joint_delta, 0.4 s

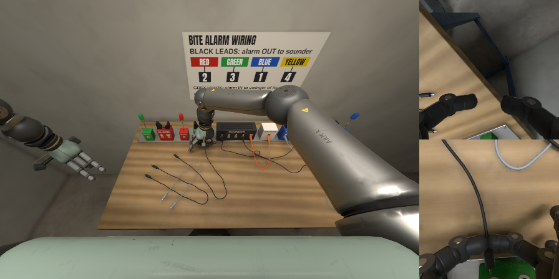R joints 88 -2 -112 60 -69 12 62, 578 29 36, -5 5 -100, -3 100 5, 0, tips 0 -10 129, 23 78 145, 0 5 131, -23 77 145. L joints 107 87 -112 100 -79 6 -26, 428 520 128, 8 -13 -99, 64 77 -5, 24, tips 0 22 129, 23 -101 131, 0 -20 131, -23 -102 130. Torso joints 795. Base. Head 0 52. Camera 130 3 665, 62 0 -79, 0 -100 0

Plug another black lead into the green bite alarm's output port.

R500485498461496521488500t500508495i500500500m500487492r500500500 L500500500500500500500499t500500500i500497497m500500500r500499499 B500500500 E499500
